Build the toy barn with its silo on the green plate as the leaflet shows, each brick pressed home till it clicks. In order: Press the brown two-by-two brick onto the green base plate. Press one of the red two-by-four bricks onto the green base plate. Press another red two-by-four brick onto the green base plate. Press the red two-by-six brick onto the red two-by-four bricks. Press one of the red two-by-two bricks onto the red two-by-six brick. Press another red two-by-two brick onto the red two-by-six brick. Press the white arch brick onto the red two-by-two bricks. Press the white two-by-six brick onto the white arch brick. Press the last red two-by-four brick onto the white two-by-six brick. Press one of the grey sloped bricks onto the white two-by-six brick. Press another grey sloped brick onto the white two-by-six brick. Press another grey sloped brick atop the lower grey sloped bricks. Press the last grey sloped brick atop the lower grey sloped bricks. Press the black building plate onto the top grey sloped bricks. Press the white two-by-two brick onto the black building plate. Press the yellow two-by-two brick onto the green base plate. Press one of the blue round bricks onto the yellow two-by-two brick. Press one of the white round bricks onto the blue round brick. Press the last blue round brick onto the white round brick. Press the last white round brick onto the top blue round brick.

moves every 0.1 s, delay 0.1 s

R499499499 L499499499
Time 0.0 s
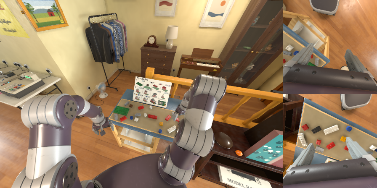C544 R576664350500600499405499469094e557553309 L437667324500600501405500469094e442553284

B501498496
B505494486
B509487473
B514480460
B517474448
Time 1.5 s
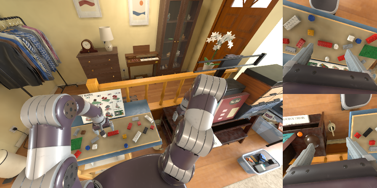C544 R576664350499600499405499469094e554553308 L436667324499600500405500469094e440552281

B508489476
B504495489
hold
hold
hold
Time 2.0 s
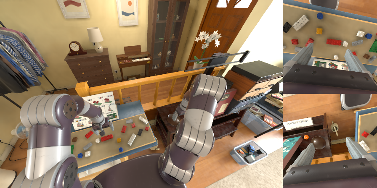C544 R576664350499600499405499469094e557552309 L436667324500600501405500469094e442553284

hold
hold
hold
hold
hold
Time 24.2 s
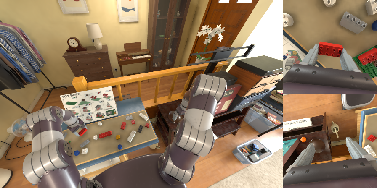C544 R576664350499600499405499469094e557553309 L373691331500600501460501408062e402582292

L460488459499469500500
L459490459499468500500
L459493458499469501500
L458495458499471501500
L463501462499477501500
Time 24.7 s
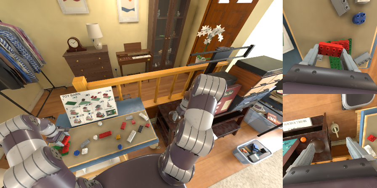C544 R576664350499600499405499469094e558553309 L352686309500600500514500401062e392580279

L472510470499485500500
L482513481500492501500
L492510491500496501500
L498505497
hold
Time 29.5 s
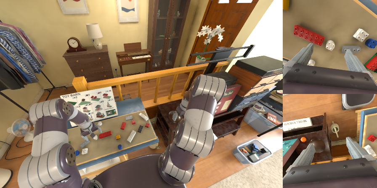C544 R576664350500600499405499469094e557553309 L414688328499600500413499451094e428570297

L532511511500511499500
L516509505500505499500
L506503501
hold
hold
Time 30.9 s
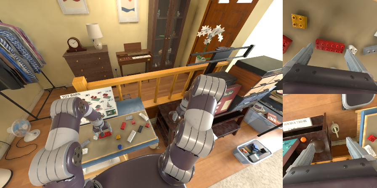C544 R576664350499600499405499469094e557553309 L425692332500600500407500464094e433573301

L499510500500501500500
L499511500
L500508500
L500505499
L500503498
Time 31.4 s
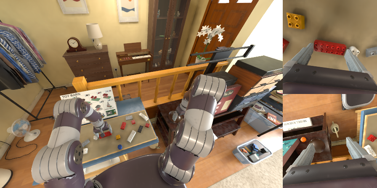C544 R576664350500600499405499469094e557553309 L425696332500600499406500465094e433576302

hold
hold
hold
L499499499501500500460
L499499499501500500460
L500499499500500500460
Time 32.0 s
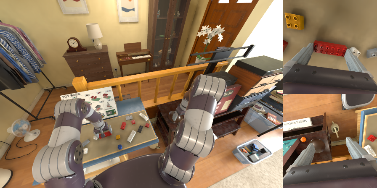C544 R576664350499600499405499469094e557553309 L425697332500600500406500465094e433577303

L500499499500500500490
L500499499500500500490
L499500499500500500490
L499492499
L499479499
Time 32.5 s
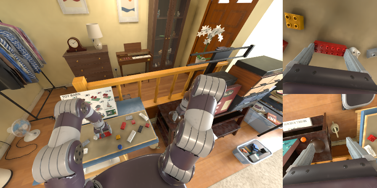C544 R576664350499600499405499469094e557553309 L425697332500600500406500465088e433577303

L494464497
L484454492
L469459485
L453478478499500499500
L442493474
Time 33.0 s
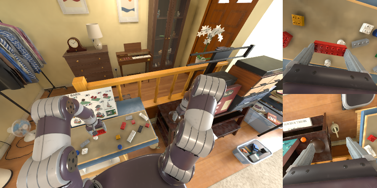C544 R576664350499600499405499469094e557553309 L413678327500600500406501465088e427563291

L439501473500501500500
L439503472
L440504472
L441504472
L440504472
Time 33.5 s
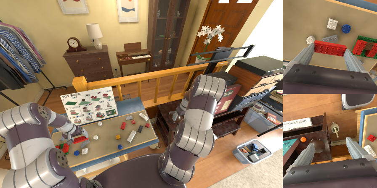C544 R576664350499600499405499469094e557553309 L383680312501600501406501466088e409566283

L439504472
L439505473
L446508475500501501500
L457513480
L472514486
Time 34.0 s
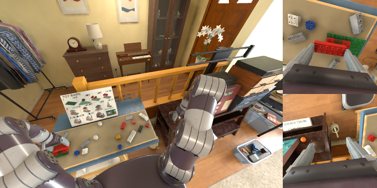C544 R576664350500600499405499469094e558553310 L355683299501600501406501467088e394575275

L487511493
L497506497
hold
hold
hold
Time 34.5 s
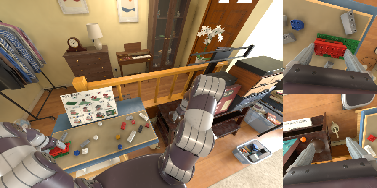C544 R576664350500600499405499469094e558553309 L351687298500600500406500467088e391578274

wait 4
L501499500
hold
hold
L501499499
hold
hold
L501502500
L501505501
L501506501
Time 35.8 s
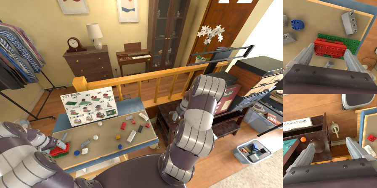C544 R576664350500600499405499469094e558553309 L352688298500600500406500467088e391578274

L501506500
L501508499500500501500
L501511499499500501500
L501516499
L501519499499500500500
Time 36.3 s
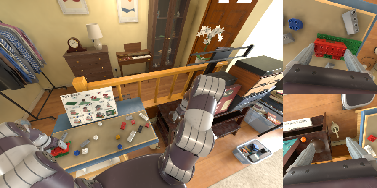C544 R575664351499600499405499469094e556553310 L351690299499600500406498467089e389581276

L501518498
L501516498
L501509498
L501501498
L501499498
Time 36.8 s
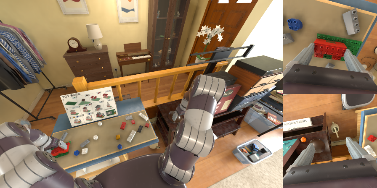C544 R576664351500600499405499469094e557553310 L352690299499600500406499467088e390580276

hold
hold
L501499499500500500500
hold
hold
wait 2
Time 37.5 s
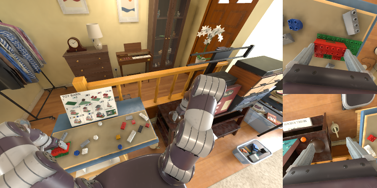C544 R576664350500600499405499469094e558553309 L352690298499600499406499466088e391580276

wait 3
L501504499
L501509499
L501514499500501499500
L501518499
L501519499
L501517499499500500500
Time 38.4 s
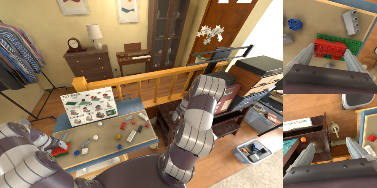C544 R575664351499600499405499469094e556553311 L350691299499600500406499467088e388581277

L501509499
L501502499
L501500499
hold
hold
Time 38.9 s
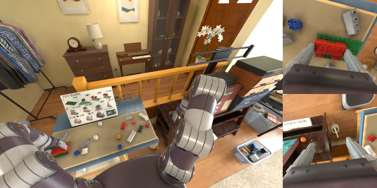C544 R576664350500600499405499469094e558553309 L352690299499600500406499467088e391580276

L501499499499500500510
L501498499
L501495499500501500500
L502490500
L510483503500500500500
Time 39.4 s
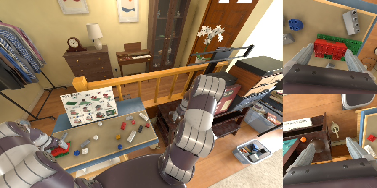C544 R576664350500600499405499469094e558553309 L352690299499600499406499467094e391579275

L522479509
L538484517
L551493523
L558499526
L560502527
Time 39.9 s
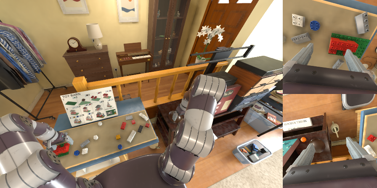C544 R576664350500600499405499469094e557553310 L366683306499600499406499467094e401571279

L559502527500499499500
L558502526
L558502527
L559503527
L559503527501499499500
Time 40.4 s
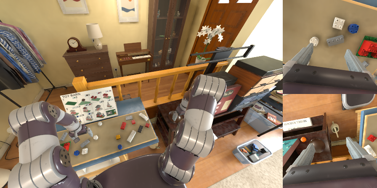C544 R576664350500600499405499469094e557553309 L399684322499600499406498466094e421568292

L559502527
L559502527
L559502527
L559503527
L559502527501499499500
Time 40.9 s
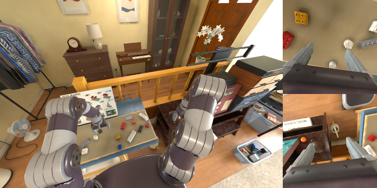C544 R576664350500600499405499469094e557553309 L429685337499600499406498465094e439570300

L559502527
L558502528
L559503528
L559503528
L557504526
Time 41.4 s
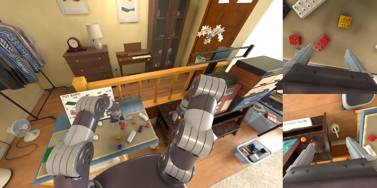C544 R576664350500600499405499469094e557553309 L457686350499600499407499464094e454576306

L555505525
L542509520
L529513514
L514510506
L505503502501499499500
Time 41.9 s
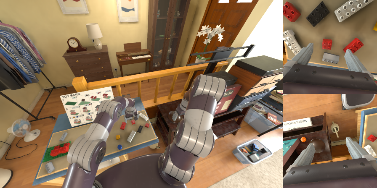C544 R576664350500600499405499469094e557553309 L481691362499600499407499465094e468590311

L500499500
hold
hold
hold
L499500499
L498500499
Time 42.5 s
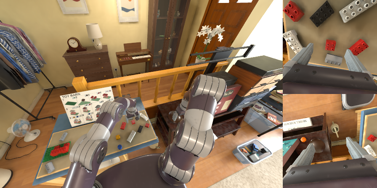C544 R576664350499600499405499469094e557553309 L482691363500600500407500464094e468590311

hold
hold
hold
L499504499500498500460
L499510498500496500460
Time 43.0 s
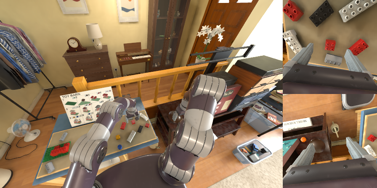C544 R576664350499600499405499469094e557553309 L481692363500600500407500463076e468591311

L499515498500497500470
L500515499
L500512499
L500506499
L499502499
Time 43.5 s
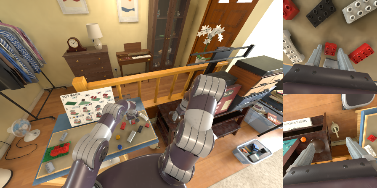C544 R576664350499600499405499469094e557553309 L481699363500600499408499460046e468596313

hold
hold
hold
L500499499501500500460
L500499499501500500460
L499499499500500500466
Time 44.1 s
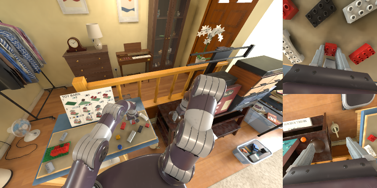C544 R576664350499600499405499469094e557553309 L481699363500600500408500460030e468595313

hold
hold
hold
L498492498
L494481496
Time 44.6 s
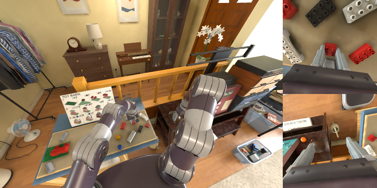C544 R576664350499600499405499469094e557553309 L481698363500600500408500460030e468595312

L482474491
L465474485
L451480479
L443488476499501500500
L441494475
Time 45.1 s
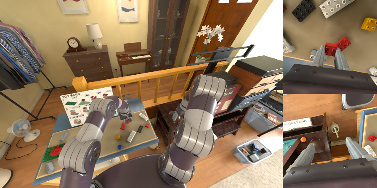C544 R576664350499600499405499469094e557553309 L462688355501600501408501461030e457580308

L441496475
L441496475
L441495475500501501500
L441495475
Re500501500 L440496475499501500500e464490491
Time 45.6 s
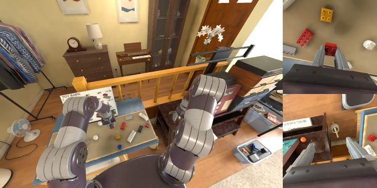C544 R576664350499600499405499469094e557553309 L435686344501600501407501462030e442573303

L440496475499501500500
L440496476
L440496476500501501500
L441496475
L441496475500501501500
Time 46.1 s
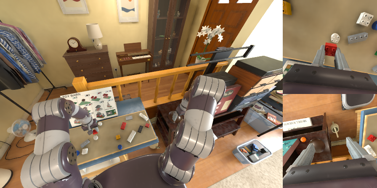C544 R576665350499600499405499469094e557554309 L405685331501600500407501464030e424570296

L440496475
L441497476499501501500
L440496476
L441496476500501501500
L440496476
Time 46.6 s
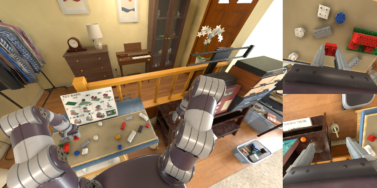C544 R576664350499600499405499469094e557554309 L372683317501600500406501465030e403573285

L441497476500501501500
L440497476
L447501478
L457508482
L472511488
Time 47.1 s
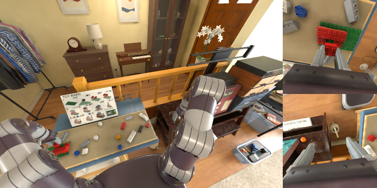C544 R576664350500600499405499469094e558554309 L345683305501600500406501466030e389582277

L487509494500501501500
L497505498
hold
hold
hold
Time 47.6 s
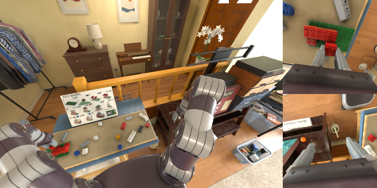C544 R576664350500600499405499469094e557554309 L341686304500600500406500467030e387585277

hold
hold
L501499499
L502499499
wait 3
L501501500
L501503501
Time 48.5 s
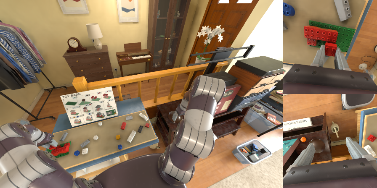C544 R576664350500600499405499469094e558554309 L341686304500600500406500467030e387585277

L501507501
L500510500500499501500
L501510499
L501509498
L501506498
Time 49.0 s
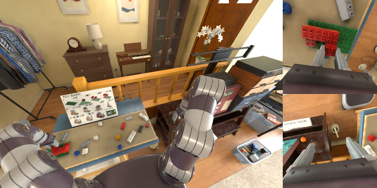C544 R576664350500600499405499469094e558554309 L342691304500600500406500466030e387588278

L500505498
L500505499
L501507499
L501509499499500501500
L501510499
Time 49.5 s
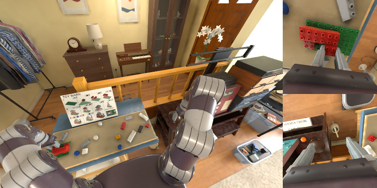C544 R576665351499600499405499469094e557554310 L341693304499600500406499466030e385590278

hold
L501507499
L501504499
L501500499
L501499499
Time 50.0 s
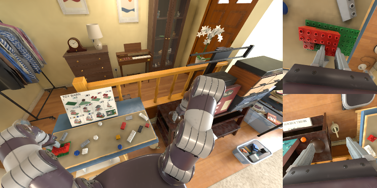C544 R576665351499600499405499469094e557554310 L341693304499600499406499466030e386590278

hold
hold
L501499499500500500516
L500497499
L500494499
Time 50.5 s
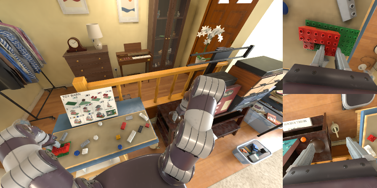C544 R576664350500600499405499469094e558554309 L342693304499600499406499466045e386589278

L500489499
L501476499
L504463500500501500500
L517455504500503500500
L533457509500505500500
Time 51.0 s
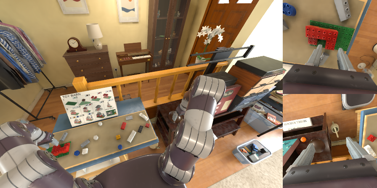C544 R576664350500600499405499469094e558554309 L343682304499600499406499467046e389583277

L549472513500506500500
L560492515500506499500
L565503517500506499500
L566505517500507499500
L566505516500507499500
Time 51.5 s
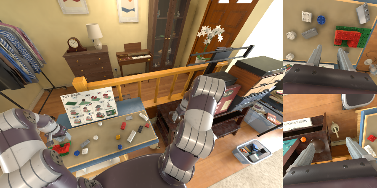C544 R576664350500600499405499469094e557554309 L373674313498600499402498478046e408565281

L566505516500507498500
L566506517500508498500
L566506517500508499500
L565506516500508499500
L566506516500509499500
